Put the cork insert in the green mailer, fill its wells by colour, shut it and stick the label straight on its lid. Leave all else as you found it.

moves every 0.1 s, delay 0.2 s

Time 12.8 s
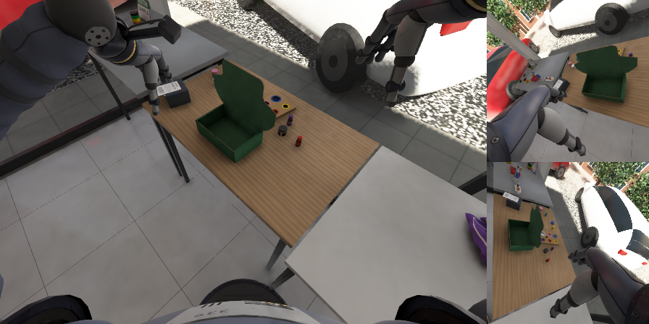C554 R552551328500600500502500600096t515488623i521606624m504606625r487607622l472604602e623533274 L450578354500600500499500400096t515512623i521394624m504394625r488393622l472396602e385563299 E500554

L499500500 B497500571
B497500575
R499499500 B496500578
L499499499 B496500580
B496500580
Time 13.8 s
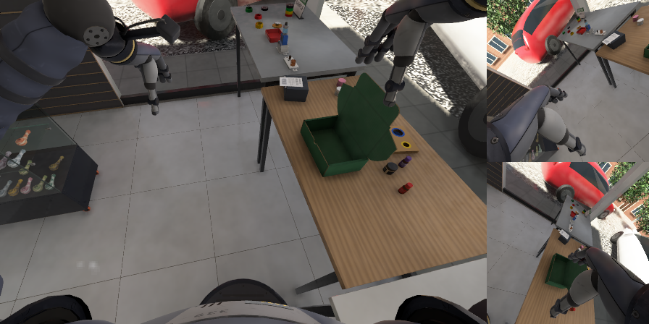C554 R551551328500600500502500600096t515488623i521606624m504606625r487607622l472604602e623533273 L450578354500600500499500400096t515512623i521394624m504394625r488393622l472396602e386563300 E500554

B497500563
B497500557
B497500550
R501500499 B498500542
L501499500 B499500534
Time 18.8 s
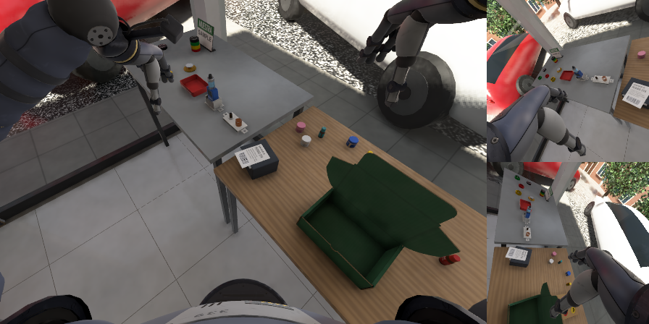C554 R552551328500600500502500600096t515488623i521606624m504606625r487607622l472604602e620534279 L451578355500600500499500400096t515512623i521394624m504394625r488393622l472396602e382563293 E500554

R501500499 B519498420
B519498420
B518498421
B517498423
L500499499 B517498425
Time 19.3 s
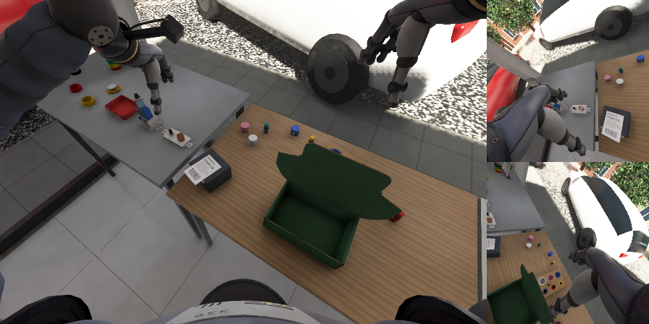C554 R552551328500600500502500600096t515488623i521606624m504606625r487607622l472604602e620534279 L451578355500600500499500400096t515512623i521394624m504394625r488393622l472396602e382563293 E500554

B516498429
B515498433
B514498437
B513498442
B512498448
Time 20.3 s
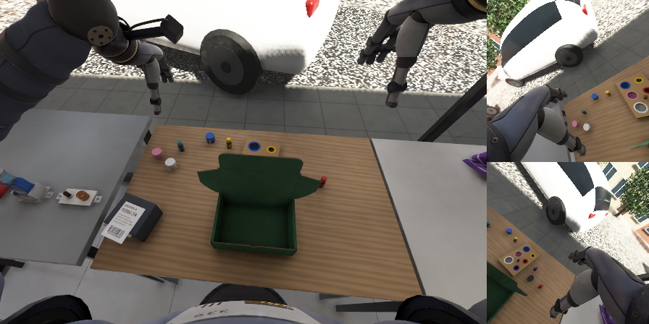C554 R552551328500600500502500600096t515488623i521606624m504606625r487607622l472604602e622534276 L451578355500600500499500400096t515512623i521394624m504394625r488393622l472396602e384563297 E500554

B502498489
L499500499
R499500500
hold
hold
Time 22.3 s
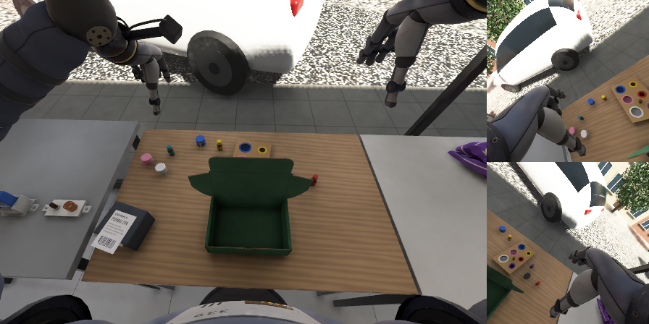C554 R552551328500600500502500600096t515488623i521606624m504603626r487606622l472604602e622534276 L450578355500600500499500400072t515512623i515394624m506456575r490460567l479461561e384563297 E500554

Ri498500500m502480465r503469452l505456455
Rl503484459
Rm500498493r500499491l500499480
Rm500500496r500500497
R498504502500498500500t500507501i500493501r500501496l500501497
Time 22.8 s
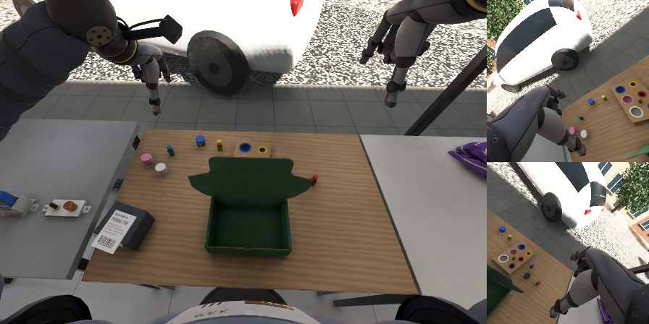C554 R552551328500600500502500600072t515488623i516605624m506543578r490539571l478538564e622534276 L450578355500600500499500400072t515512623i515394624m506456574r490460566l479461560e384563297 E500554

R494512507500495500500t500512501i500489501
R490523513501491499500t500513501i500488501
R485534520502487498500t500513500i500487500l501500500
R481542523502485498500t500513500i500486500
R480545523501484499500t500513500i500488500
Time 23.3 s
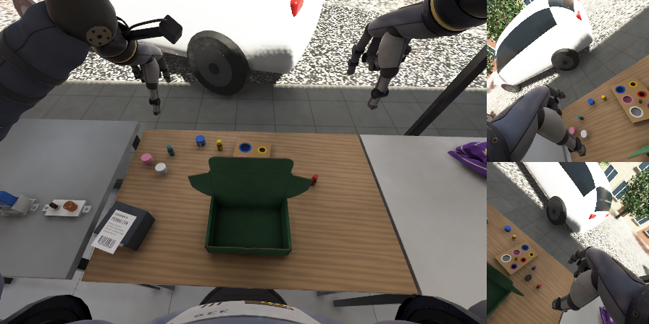C554 R550556331501600501494499600055t515499624i516595625m506544575r490540567l478539559e622536278 L450578355500600500499500400072t515512623i515394624m506456574r490460566l479461560e384563298 E500554

R481545523501483499500t500509500i500492500m500500499r500500499e496518510
R481545523502483499500t500501500i500498500
R480545523503483499500t500504500i500494500
R480544525502484499500t501515498i501484498m500500497r500500497l500500498
R481543527502484498500t500501500i500498500m501500500r501500500l500499500
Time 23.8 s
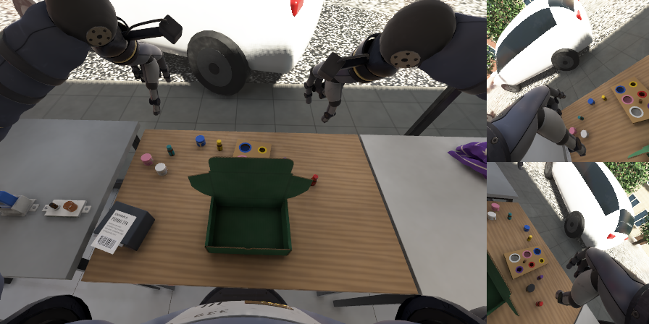C554 R538583345504600504461498592033t515513624i516579625m506544574r490540566l479539559e619546285 L450578355500600500499500400072t515512623i515394624m506456574r490460566l479461560e384563297 E500554

R481543528502484498500i499506500m500500501r500500501l500500501
R481543528502484499500i499510501e484517516
R481543527502483499500e481515517
R481543525502483499500
R480544523502483499500
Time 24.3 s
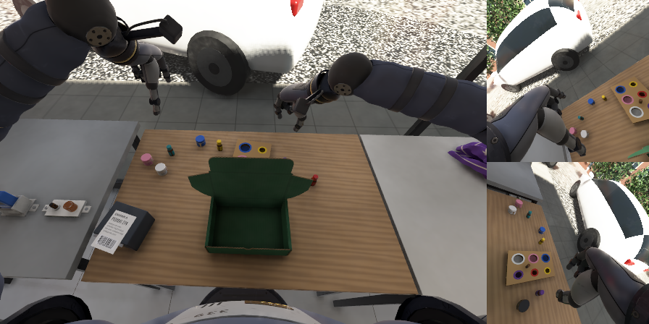C554 R528607360505600508435498576031t515515624i515578625m506544574r490540566l479539560e610557294 L450578354500600500499500400072t515512623i515394624m506456574r490460566l479461560e384563297 E500554

R479545519503482498500
R479546513503481498500
R479546509502481499500
R478547506502482499500
R479548503502483498500e471525507
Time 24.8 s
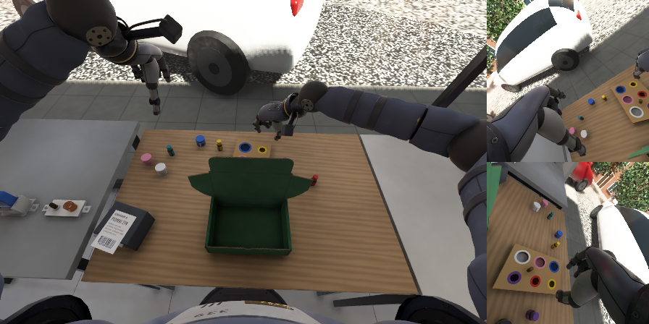C554 R517632371505599513413498549031t515515624i515579625m506544574r490540566l478539560e597569303 L450578354500600500499500400072t515512623i515394624m506456574r490460566l479461560e384563297 E500554

R481549501502484498500e470526505
R485543500502487499500e474526501
R491533499502492500500e482521498
R497520499501496500500
R500508500
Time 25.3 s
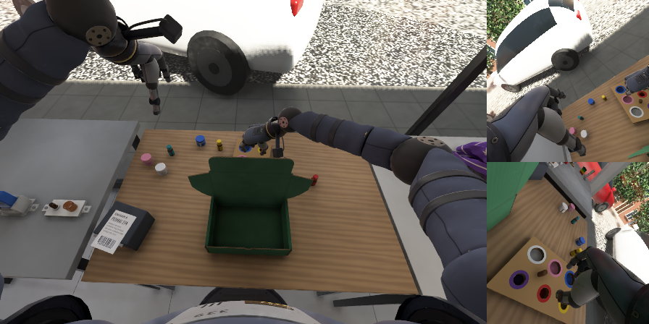C554 R507655372504599516403500523031t515515624i515579625m506544574r490540566l478539560e581583307 L450578354500600500499500400072t515512623i515394624m506456574r490460566l479461560e384563297 E500554

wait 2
R500500500
hold
R500504500
R501511500
R501517500
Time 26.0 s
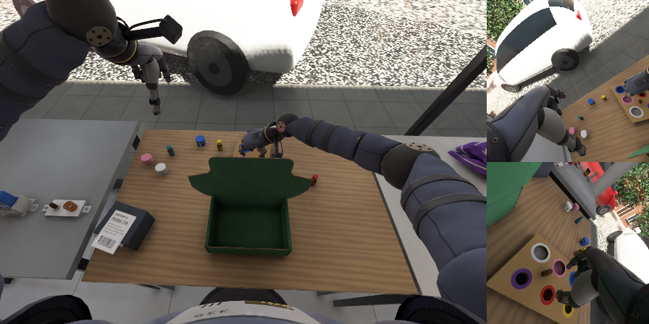C554 R506661372503599517402500520031t515515624i515579625m506544574r490540566l478539560e578587306 L450578354500600500499500400072t515512623i515394624m506456574r490460566l479461560e384563297 E500554

R501519501
R501517501
R500513500
R500510500t500506500i500495500
R500509499
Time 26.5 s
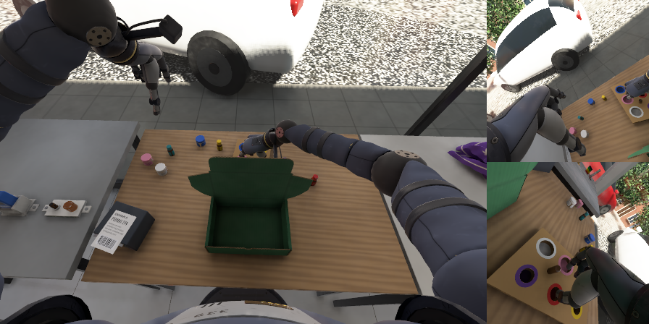C554 R507670372503599517402500520031t515515624i515579625m506544574r490540566l478539560e575592305 L450578354500600500499500400072t515512623i515394624m506456574r490460566l479461560e384563297 E500554

R500507500t500506500i500495500
Rt500504500i500495500
Rt500504500i500495500
R501500500t500501500i500497500
Rt501509498i501491498m500500498r500500498l500500498
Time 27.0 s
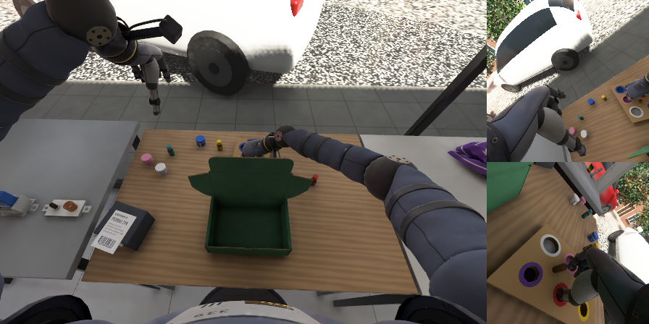C554 R507674373503599517402500520023t515521625i515574626m506544574r490540566l478539560e572594304 L450578355500600500499500400072t515512623i515394624m506456574r490460566l479461560e384563297 E500554

Rt501517496i502483496m500500497r500500497l501500497
Rt501520495i502480495m500500497
Rt501521495i502480495m500500497r500500497l501501497
Rm500500497r500500497
R500497499m500500497l500500498 L501504502500501500500t500493502i500507502
R500490500i503480495m500500497r500500497l500500498 L503513505500502500500t500488501i500511501
R502481501 L507524511500504500500t500489501i500511501
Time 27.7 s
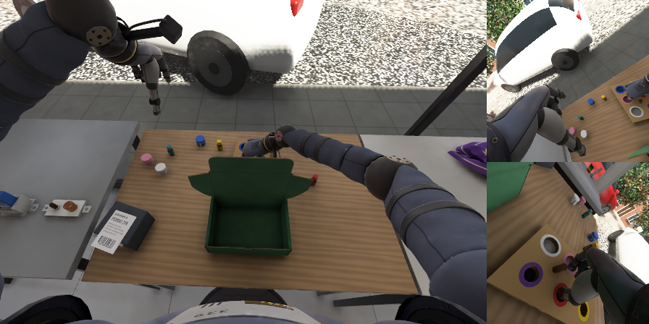C554 R507674373503599517402500520020t515522624i515572625m506544570r490540563l479540556e572594304 L450578354500600500499500400072t515512623i515394624m506456574r490460566l479461560e384563297 E500554

R505472502500502500500m500500497r500501497l500501498e517481505 L510534517500506500500t500489500i500512500
R511466503500504500500e522476505 L512540522500507500500t500490500i500512500
R518461505500506500500t502520495m500500497r500501498l500501498 L514543524500506500500t500488500i500512500
R522459506500508500500 L514544524501505500500t500489500i500512500
R525459507500509500500 L515544523501505500500t500490500i500505500
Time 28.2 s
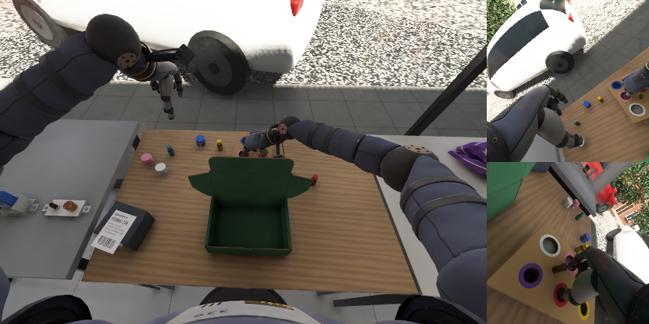C554 R509664373504598517402500522020t515522624i516572625m506544566r490540559l478541553e580587306 L454590361500600500491500400049t515498625i516410625m506456574r490460566l479461560e386570298 E500554

R527459506499509500500m500501499r500501499l500501499 L514544523501505500500t500492500i500505500
R527460506499509500500e524475495 L513544523501504500500t500498500
R527460505500510500500e523474494 L513544523501504500500t500498500e517515506
R527460503500511500500r500501499 L513544523501504499500t500497499i500506499m500500499r500500499l500500499e520513507
R527460502500511500500 L514543524501504499500t500498500i500501500m500501500
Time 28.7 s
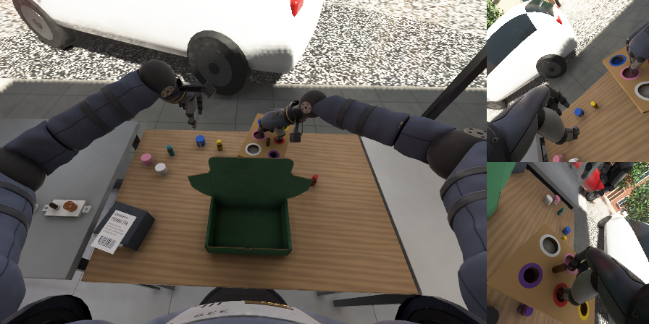C554 R523639377507598516408500539021t515522624i516572625m506545563r490542557l478542551e594573304 L462617375499600499481499402027t515482625i516424625m506456574r490460566l479461560e395581301 E500554

R527460500500511500500 L514543524501505500500
R526459497499511500500 L514543524501504500500
R522458493499511500500 L513543522501503500500r500500501l500500501
R517458486500511500500 L510539517501503500500m500499500
R511460477500510500500 L505530509
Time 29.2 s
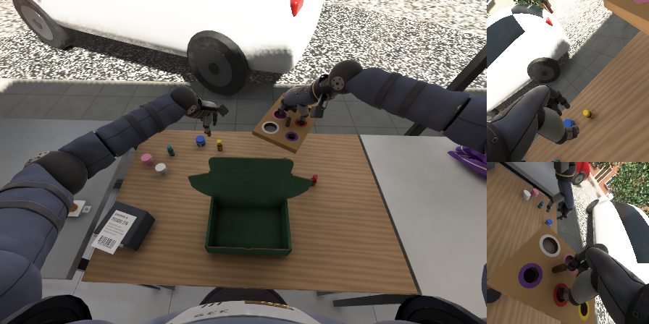C554 R538618377510599514418500558021t515522624i516572625m506545563r490542556l478542551e606561298 L470641388500600500472500404024t515481625i516426625m506457574r490460566l479461559e409589305 E500554

R502463470500509499500e515481486 L502518504
R493468465500508499500e510482489 L501507501
R486475462499507500500e507486491 L500501500500500500500e500499501
R481480461499507500500t503520495r499501500e504489495 Le499496501
R478483461499506500500e498489501
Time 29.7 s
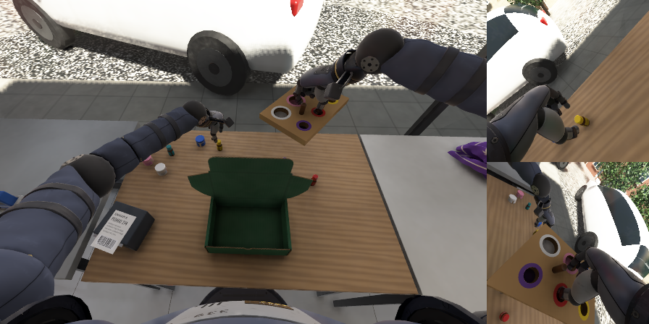C554 R542596364513598513430500572021t515522624i516572625m506545563r490542556l478542551e615551290 L473655393500600500470500405025t515481625i516425625m506456574r490460566l478461560e418593306 E500554

R475486461499506500500
R473488461500507500500
R471489462500508500500
R469490463499510500500 L499500500
R468490464499512500500
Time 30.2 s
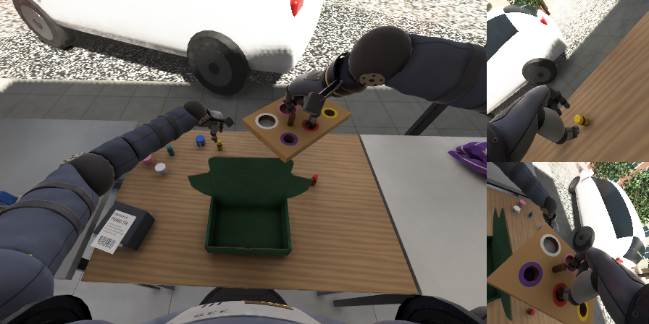C554 R530588342514598511440500580021t516522624i516572625m506545563r490543556l478542551e614546291 L473655393500600500470500405025t515481625i516425625m506456574r490460566l478461560e418592307 E500554

R467491465500513500500e461479528
R466492466500514500500
R466494467499516500500
R466496468499518500500e438474523
R468501469500519500500e435463513
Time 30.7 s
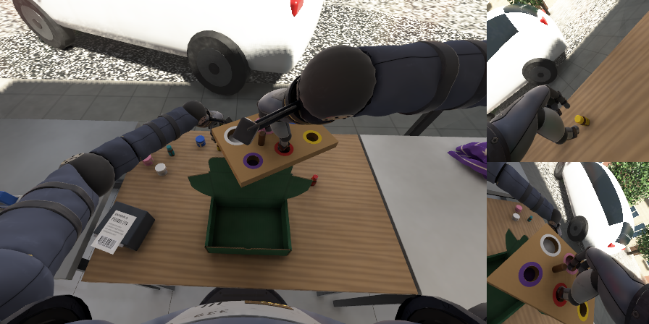C554 R514583324516598508457499590021t516522624i516572625m506545563r489543556l478542551e595537305 L473655393500600500470500405025t515481625i516425625m506456574r490460566l478461560e418592306 E500554

R470508470500519500500e434461504
R473517472500518500500e436467498
R479527476499517500500e442487499
R487537480499514500500e453509504
R494543485500509501500e466530510
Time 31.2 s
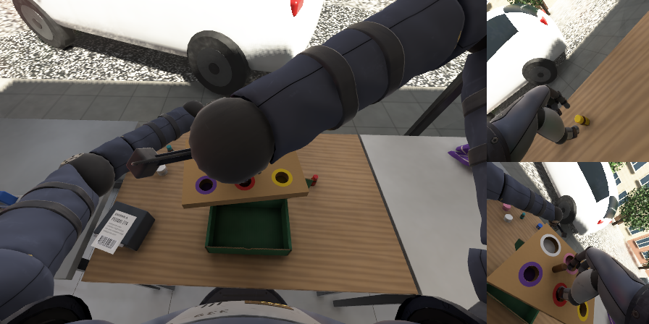C554 R496585307517598502490500599021t516522624i516572625m506545563r489543556l478542551e560519311 L473655393500600500470500405025t515481625i516425625m506456574r490460566l478461560e418592306 E500554

R500546489500505501500e480552515
R504547492500503500500e491565515
R507547494e501569511
R508547496500500501500e509567505 Le500500500
R509547498500499501500e510551500
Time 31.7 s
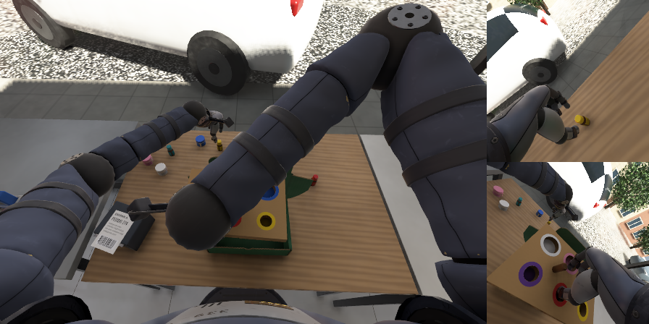C554 R492610298518598498509500600021t516522624i516572625m506545563r489543556l478542551e544539317 L473655393500600500470500405025t515481625i516425625m506456574r490460566l478461560e418592306 E500554

R510547500500499500500e507533498
R510546503500498500500e507522498
R511545506500497500500e512523497
R510539509e514521497
R508528512500498500500
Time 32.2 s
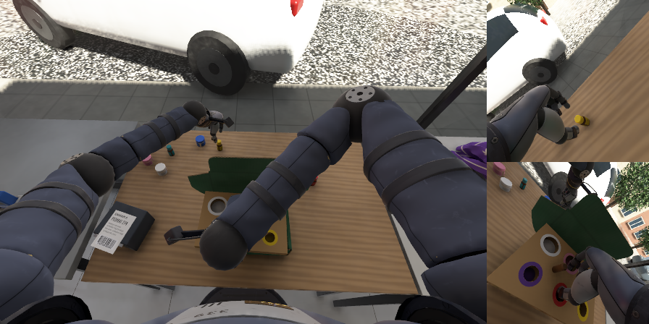C554 R497636297517598498508500600021t516522624i516572625m506545563r489543556l478542551e548564318 L473655393500600500470500405025t515481625i516425625m506456574r490460566l478461560e418592307 E500554

R505516511
R502506505
R500501501
hold
hold
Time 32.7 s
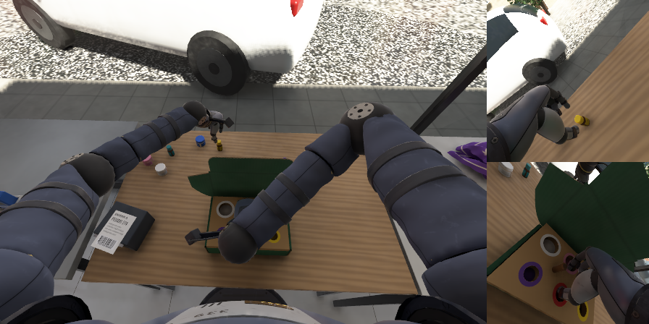C554 R500650302518598499505500600021t516522624i516572625m506545563r489543556l478542551e553571316 L473656393500600500470500405025t515481625i516425625m506456574r490460566l478461560e418592306 E500554

R501504504
R501508507
R501510506501499500500
R501511503e504512497
R500511501500500500500e506516496
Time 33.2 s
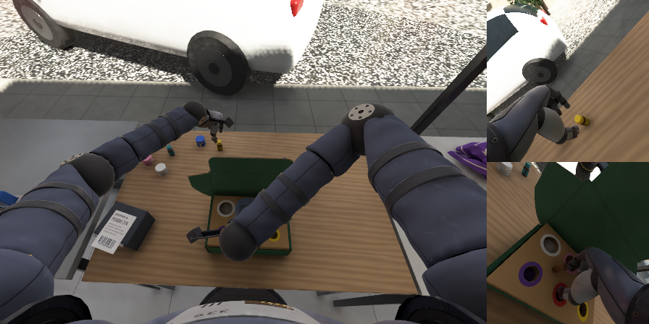C554 R500652304518598499505500600021t516522624i516572625m506545563r489543556l478542551e553571316 L473655393500600500470500405025t515481625i516425625m506456574r490460566l478461560e418592307 E500554

R500512500e505516495
R500515500e506519494
R500519500e508524491
R500521500e508526489
R500522500e508525489
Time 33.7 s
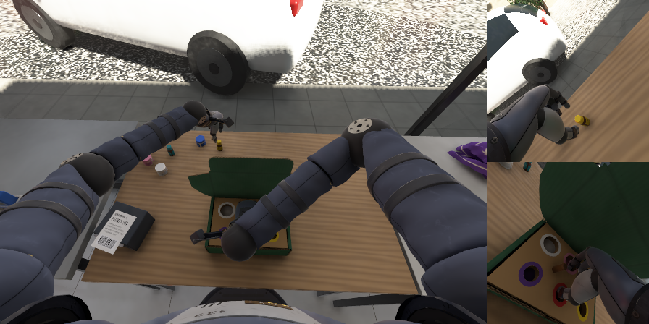C554 R501658305518598499504500600021t516522624i516572625m506545563r489543556l478542551e556579314 L473655393500600500470500405025t515481625i516425625m506456574r490460566l478461560e418592307 E500554

R500519500e506521490
R499514500e504515492
R498510500e502512493
R498507500e502510494
R498506500e503510494
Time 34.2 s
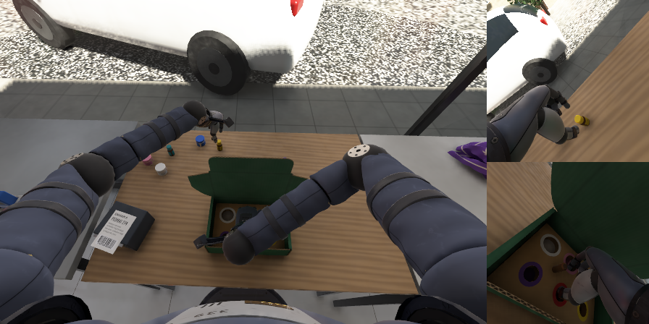C554 R501670305518598499504500600021t516522624i516572625m506545563r489543556l478542551e559591308 L473655393500600500470500405025t515481625i516425625m506456574r490460566l478461560e418592306 E500554

R499505501e503508495
Re502505497
hold
hold
hold
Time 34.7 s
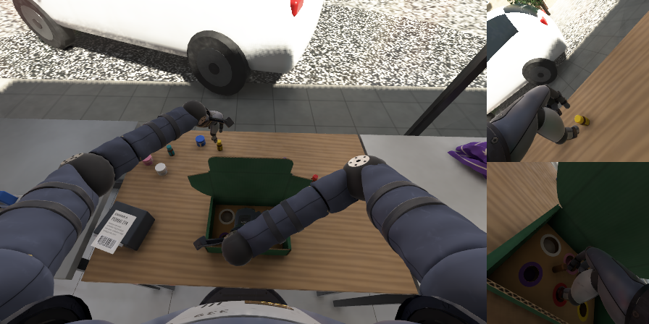C554 R500673305518598499504500600021t516522624i516571625m506545563r489543556l478542551e561596306 L473655393500600500470500405025t515481625i516425625m506456574r490460566l478461560e418592307 E500554

L500507500
L500515500t500495500i500504500
L501518500i500505500
L501517500t500494500
L500514500t499495500i499505500
